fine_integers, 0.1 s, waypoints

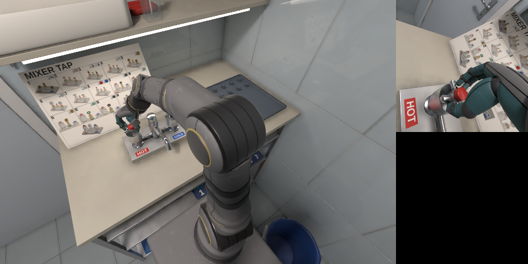R 486 75 114, 0 0 -100, 81 59 0, 36, tips 13 15 104, 20 63 105, 5 64 105. Base. Head -34 50. Camera 3 115 593, 53 -36 -76, -56 -83 0
48581,7477,11397,-14261,-27960,63,3571,1278,1510,10422,2017,6326,10529,532,6358,10477,0,0,0,-6002,8712

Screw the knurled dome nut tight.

48589,7388,11290,-14289,-27955,48,3588,1205,1504,10438,2015,6345,10532,530,6376,10483,6,12,-1,-6024,8718
